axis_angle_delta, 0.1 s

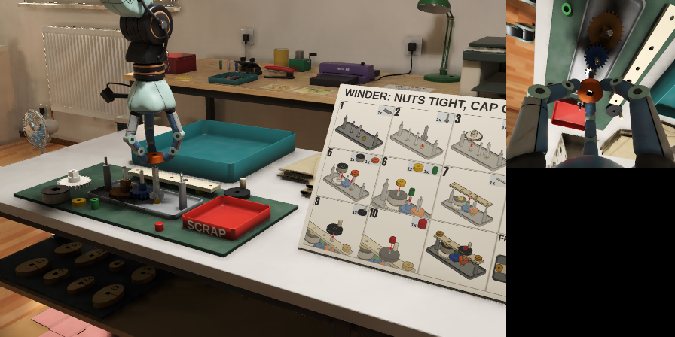R 490 -37 117, -1 0 -100, 98 -17 -1, 35, tips 0 -26 146, 22 12 146, -23 13 146. Base. Camera -369 -826 460, 80 52 -31, 54 -84 -1

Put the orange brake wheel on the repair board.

position: -0.3 -0.1 0.0; rotation: 0.05 1.00 0.05 0.1; gripper: 2.0; thumb: 0.0 0.8 -0.3; index: -1.0 -0.6 -0.4; middle: 1.0 -0.5 -0.4
